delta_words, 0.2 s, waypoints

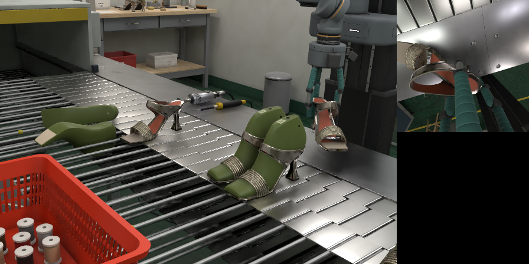R 366 386 1284, 0 100 1, -89 -1 45, 69. Camera 485, 1 34 94, 100 -3 0

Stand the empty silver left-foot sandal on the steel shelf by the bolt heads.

R right 20 down 17 near 14 ccw 3 close 9
